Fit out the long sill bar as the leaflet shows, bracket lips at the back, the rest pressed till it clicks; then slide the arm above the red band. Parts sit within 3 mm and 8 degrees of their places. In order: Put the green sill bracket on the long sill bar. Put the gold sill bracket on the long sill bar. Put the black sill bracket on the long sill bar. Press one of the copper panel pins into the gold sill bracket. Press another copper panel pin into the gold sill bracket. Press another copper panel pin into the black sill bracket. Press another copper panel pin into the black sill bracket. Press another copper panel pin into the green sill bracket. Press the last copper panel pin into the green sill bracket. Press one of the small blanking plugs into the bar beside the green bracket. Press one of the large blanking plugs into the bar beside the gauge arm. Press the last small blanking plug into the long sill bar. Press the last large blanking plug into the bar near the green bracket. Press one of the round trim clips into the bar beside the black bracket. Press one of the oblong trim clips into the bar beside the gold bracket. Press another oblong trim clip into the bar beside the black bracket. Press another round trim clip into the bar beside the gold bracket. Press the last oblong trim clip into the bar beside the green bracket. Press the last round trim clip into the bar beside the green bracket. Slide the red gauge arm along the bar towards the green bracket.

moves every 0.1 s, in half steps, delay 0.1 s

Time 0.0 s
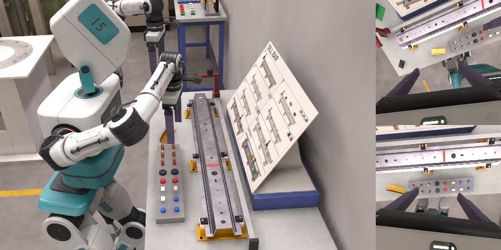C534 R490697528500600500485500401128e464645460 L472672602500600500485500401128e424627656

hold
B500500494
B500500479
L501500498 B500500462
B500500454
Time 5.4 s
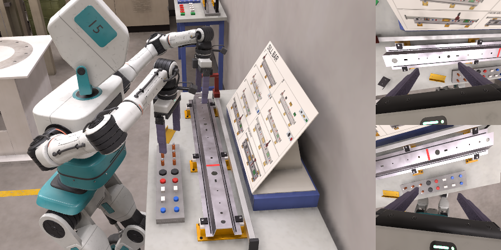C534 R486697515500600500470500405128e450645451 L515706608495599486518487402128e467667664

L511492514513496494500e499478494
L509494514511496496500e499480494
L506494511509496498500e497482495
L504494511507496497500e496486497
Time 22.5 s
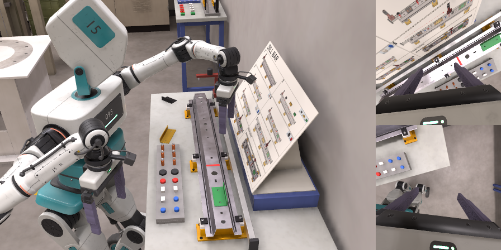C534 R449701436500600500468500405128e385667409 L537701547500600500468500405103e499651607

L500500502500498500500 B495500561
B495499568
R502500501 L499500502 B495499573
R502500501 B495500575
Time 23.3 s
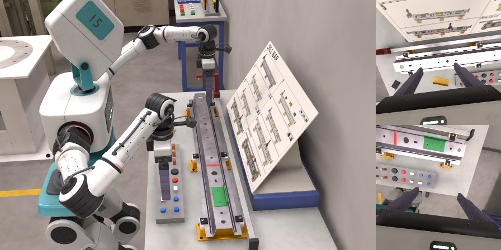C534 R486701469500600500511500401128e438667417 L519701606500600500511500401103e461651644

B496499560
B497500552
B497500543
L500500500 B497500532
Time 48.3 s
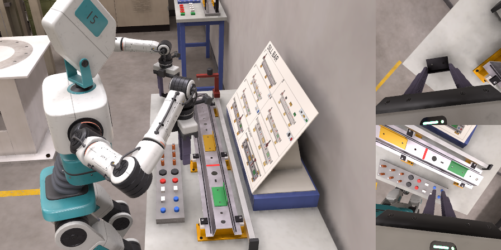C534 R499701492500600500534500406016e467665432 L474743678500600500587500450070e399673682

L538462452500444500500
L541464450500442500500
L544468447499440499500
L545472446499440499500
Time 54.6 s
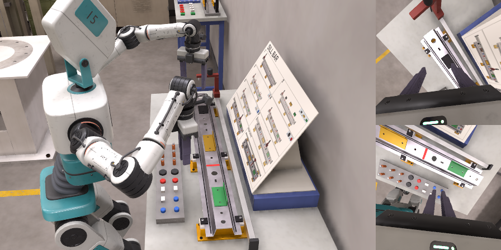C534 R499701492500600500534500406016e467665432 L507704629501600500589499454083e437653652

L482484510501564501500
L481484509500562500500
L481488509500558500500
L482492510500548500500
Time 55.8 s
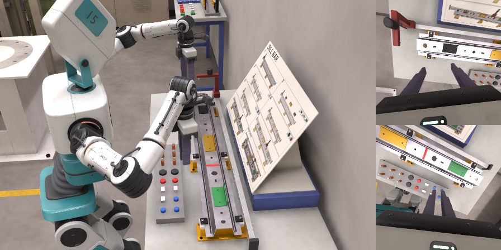C534 R499701492500600500534500406016e467665432 L500701632500600500533500406083e433655658

B489500482
R497500497 B478501465
L497496494 B469501450
R496498496 B464502441
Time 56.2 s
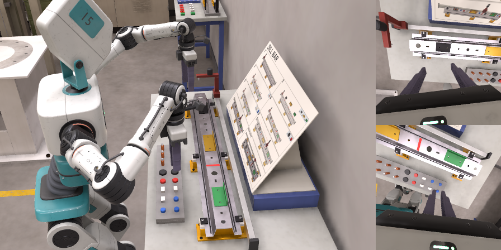C534 R489701482499600499526500404016e456665426 L501701622500600500526500404083e434655654

B463502440
B467502446
B474501458
B485500475
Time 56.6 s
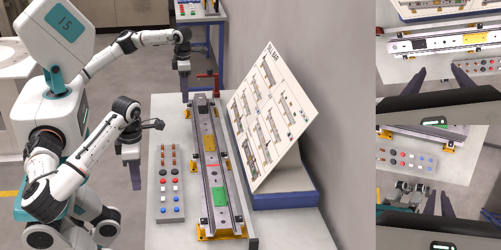C534 R460701461500600500509500400016e418666413 L497701597500600500509500400083e438655640

R505502503 B498500489
L504504505 B513500485
L505504503 B529500469
R502502497 B541499452
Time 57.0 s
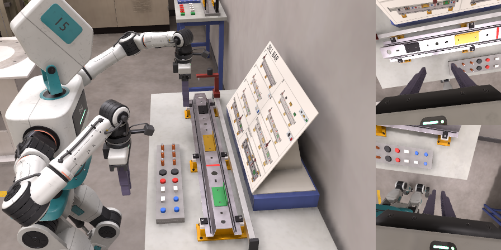C534 R457701456500600499503499400016e408666410 L501701590501600500503500400083e442655636

L503502495 B547497444
B546497444
B538498453
B525499468
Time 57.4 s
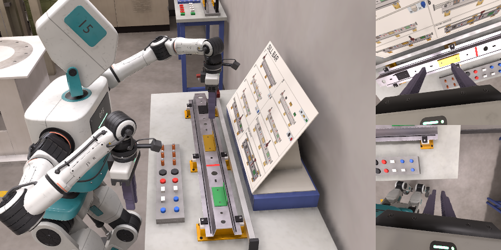C534 R462701442500600500487500401016e406666404 L528701566500600500487500401083e476655622

B510500486
R499498504 L497498503
R499498504
hold
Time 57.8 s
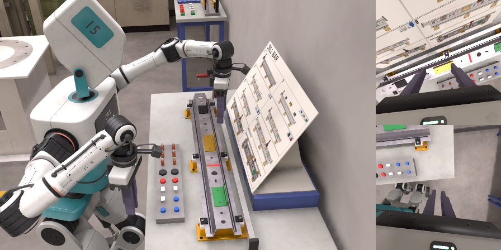C534 R462701439500600500483500401016e405666403 L533701560500600500483500402083e487655616

hold
L500500500
hold
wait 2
L490506499500498500460
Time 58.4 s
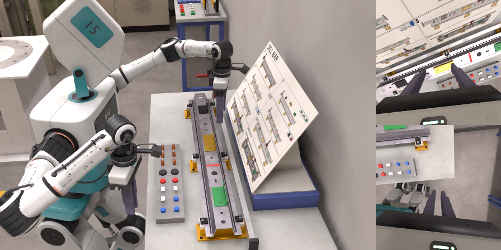C534 R462701439500600500483500401016e405665403 L533701560500600500483500402083e487655616

L475512498500498500460
L461520498500496500460
L447528495500492500500
L431536492499490502460
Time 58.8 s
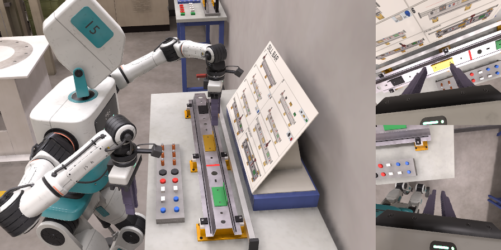C534 R462701439500600500483500401016e405665403 L526705560501600500486500401066e486656620

L419542490499488502470
L413546490499488502500
L410548491499488502500e491508527
L412548492499488502500e491504520
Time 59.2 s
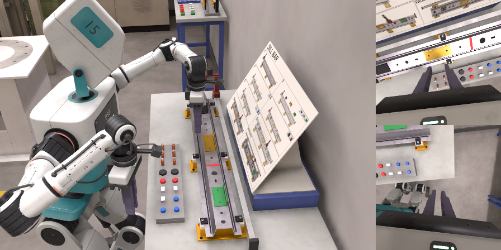C534 R462701439500600500483500401016e405666403 L508714558501600500494500400037e484659627

L415548491499488502500
L425546492501488503500
L439544494501490503500
L457538496499494502500
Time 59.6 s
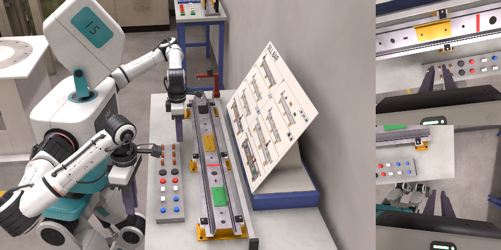C534 R462701439500600500483500401016e405666403 L491725556501600501504500400025e483660630

L473532498499496502500
L488522498
L499512497
hold
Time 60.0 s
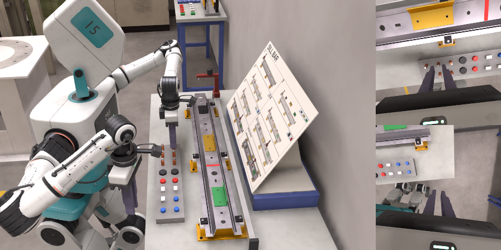C534 R462701439500600500483500401016e405666403 L486731555500600500506500400025e484662630

L500502500
hold
hold
L499508502
L499520502
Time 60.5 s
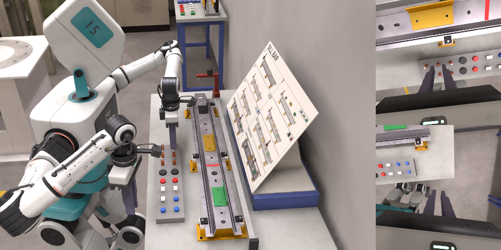C534 R462701439500600500483500401016e405666403 L486731555500600500506500400025e484663630

L500536500
L500546500e504512499
L498542499e504512501
L498532499
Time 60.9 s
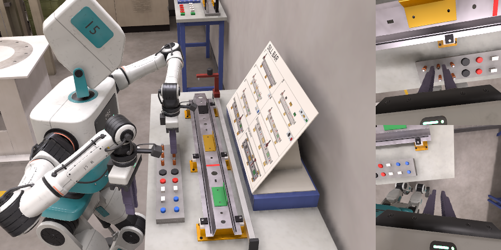C534 R462701439500600500483500401016e405666403 L486739555500600501506501400025e485666630

L500522500
L500510500
L500504500498500499500
hold
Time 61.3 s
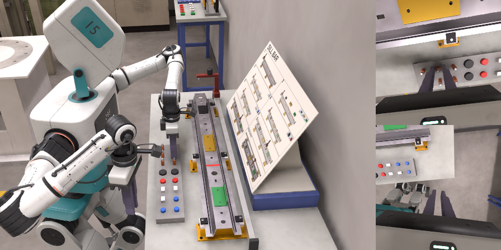C534 R462701439500600500483500401016e405666403 L486744555500600500506500400025e486668630

hold
hold
L500500500500500500475
hold
hold
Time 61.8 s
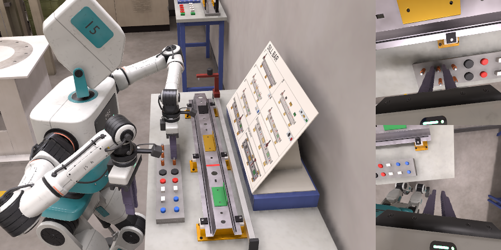C534 R462701439500600500483500401016e405666403 L486744555500600500506500400025e486668630

hold
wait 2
L500498500
L500496500
L500490500
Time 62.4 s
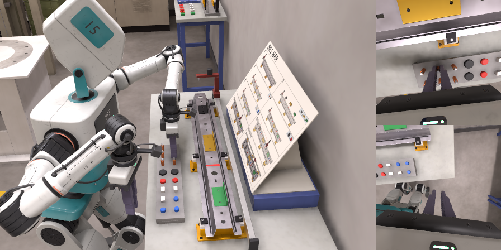C534 R462701439500600500483500401016e405666403 L486744555500600500506500400012e486668630

L500484500
L503472499
L507458498
L518448496
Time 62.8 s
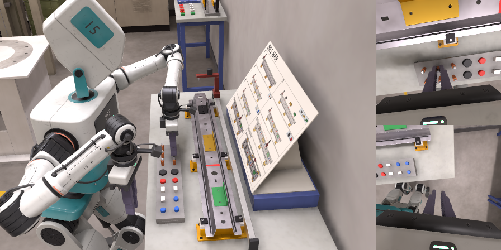C534 R462701439500600500483500401016e405666403 L486740555500600499506499400012e485667630

L539448490
L560450484
L575450483e506476470
L582452481
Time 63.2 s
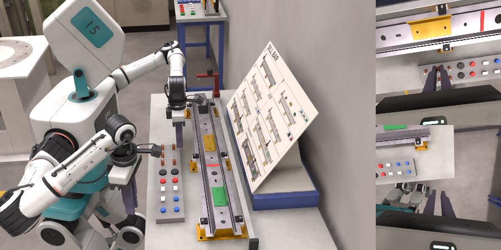C534 R462701439500600500483500401016e405666403 L494729553500600500506500400012e485663628

L583456479
L580462480
L573470482501500498500
L558484485
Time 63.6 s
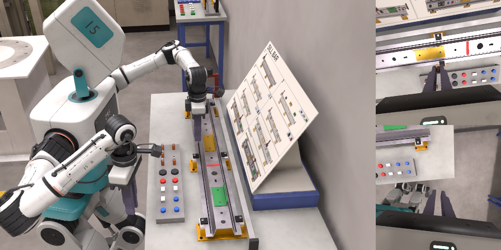C534 R462701439500600500483500401016e405665403 L512719549499600500506500400012e487659620

L541498490
L525506495
L509510497
L503508499
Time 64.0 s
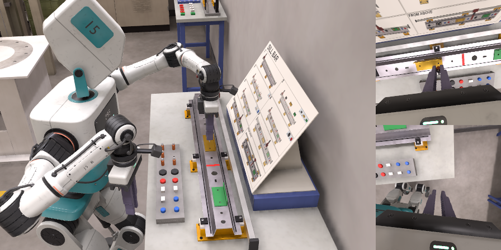C534 R462701439500600500483500401016e405665403 L522717547499600500506500400012e489660614

hold
hold
hold
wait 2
L498510499
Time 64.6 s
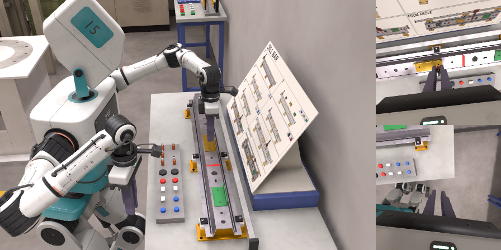C534 R462701439500600500483500401016e405665403 L522718547500600500506500400012e489660614

L496522499
L498528499
L500526500
L500524500
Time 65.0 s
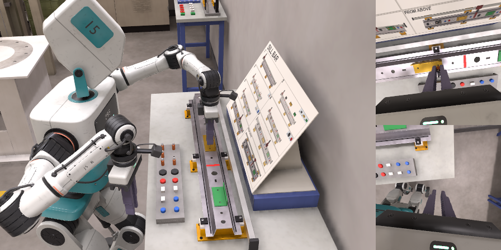C534 R462701439500600500483500401016e405666403 L522723546500600500506500400012e490662614

L499524502
L499524502
L500526500
L500524500
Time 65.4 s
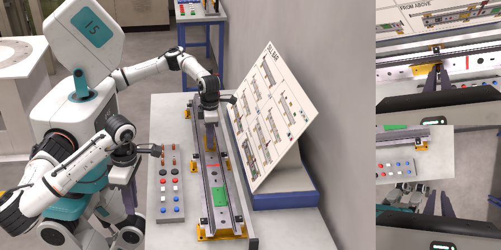C534 R462701439500600500483500401016e405665403 L522727547500600500506500400012e490664615

L500524500
L500510500
L500496500e499492496
L500494500e496486499
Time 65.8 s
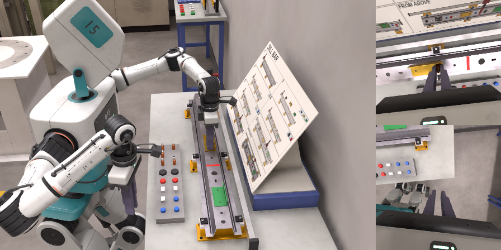C534 R462701439500600500483500401016e405666403 L522728547500600500506500400012e490665615

Le499492497
hold
hold
L500494500500498500513
hold
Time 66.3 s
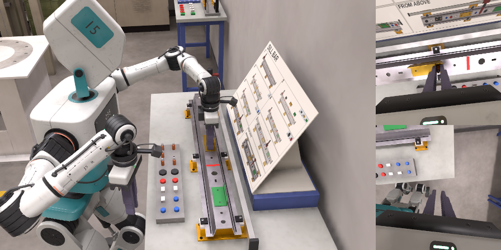C534 R463701439500600500483500401016e405666403 L522728547500600500506500400012e490664615

L500494500501500498500
hold
hold
hold
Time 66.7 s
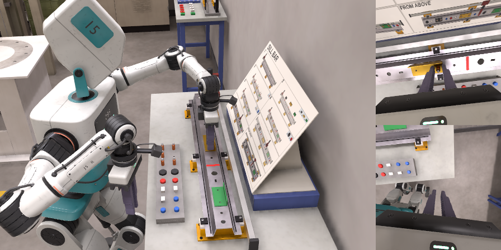C534 R462701439500600500483500401016e405665403 L522727547501600500507500400025e490663615

L500500500
L498490499
L498476499
L497462501
L491458501
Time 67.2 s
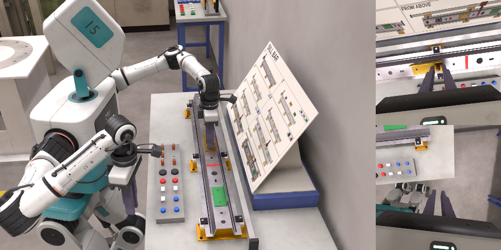C534 R462701439500600500483500401016e405666403 L521725546500600500507500400025e490662614

L471472505
L451492509
L430508513
L415518514
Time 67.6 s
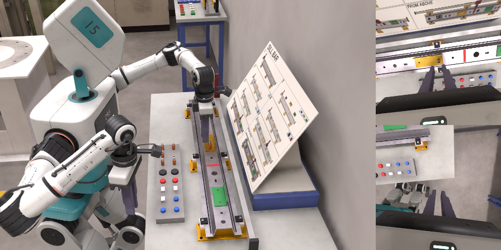C534 R462701439500600500483500401016e405666403 L515719548501600500507500400025e488659617

L406524515
L404528517e487500534
L404534517e489500528
L406536517e493504521
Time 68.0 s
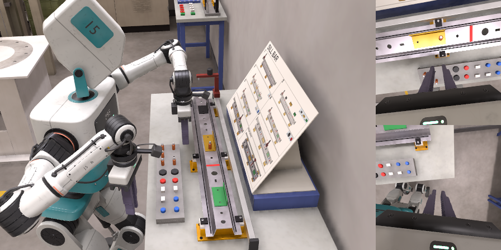C534 R462701439500600500483500401016e405666403 L495724551501600500507500400025e485660625

L417538515e498508514
L430540513e500510506
L453544508e504514501
L476548503e508520496
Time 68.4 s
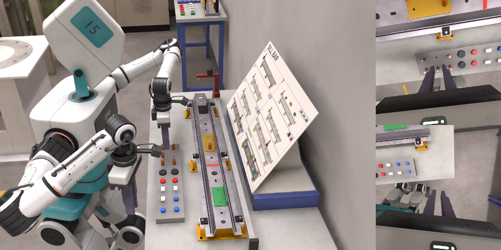C534 R462701439500600500483500401016e405665403 L477732554501600500507500400025e484661629

L491548501e508522496
L497540501
L500526500
L500514500
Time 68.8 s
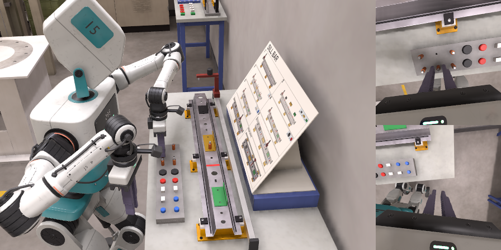C534 R462701439500600500483500401016e405666403 L474742555501600500507500400025e486665628

hold
hold
hold
L501500498500500500475
hold
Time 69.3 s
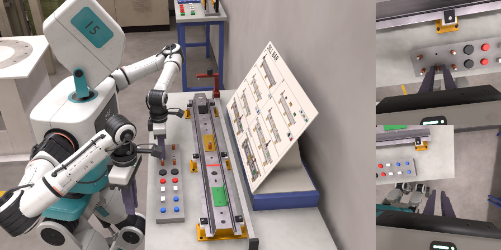C534 R462701439500600500483500401016e405666403 L474744555500600500507500400025e486666628

L500500500
hold
hold
hold
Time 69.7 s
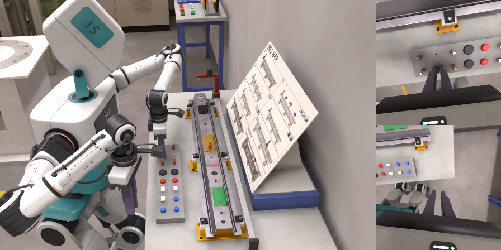C534 R462701439500600500483500401016e405666403 L474744554500600500507500400012e486666628

hold
L500496500
L500490500
L500480500
L504468501
L511454504
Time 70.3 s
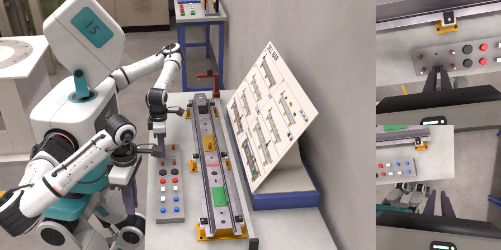C534 R462701439500600500483500401016e405666403 L474742554500600500507500400012e486665628

L531448508
L559448513
L578452519e487490521
L590454521e489490515
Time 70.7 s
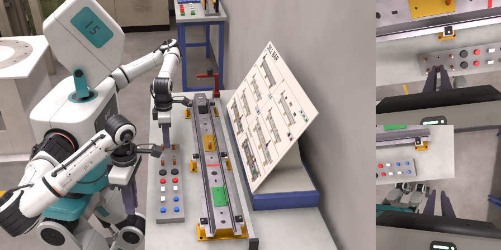C534 R462701439500600500483500401016e405666403 L481731556500600500507500400012e483662631

L596456523e494494506
L597460524e498494499
L596464521
L590470521
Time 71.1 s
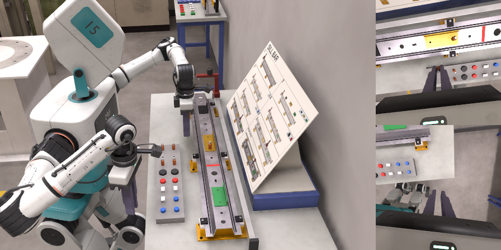C534 R462701439500600500483500401016e405666403 L502721562499600500507500400012e482661634

L576482519
L557496512501500498500
L534506507
L514508502
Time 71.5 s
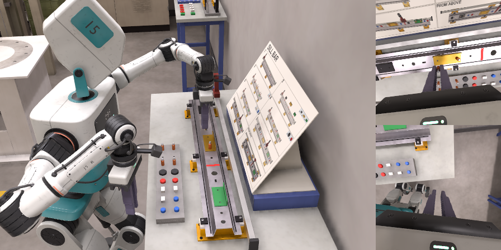C534 R462701439500600500483500401016e405665403 L518716566499600500507500400012e483661631

L504506499
L500504500
L500502500
hold
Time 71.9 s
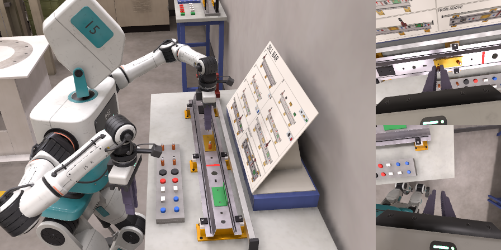C534 R462701439500600500483500401016e405665403 L520718566500600500507500400012e484662631

hold
hold
L500512500
L500524500
L500528500
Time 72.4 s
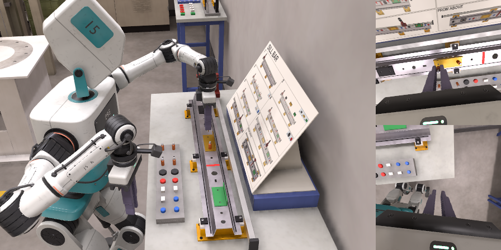C534 R462701439500600500483500401016e405665403 L520719566500600500507500400012e484662631

L500526500
L500524500
L498524499
L500524500
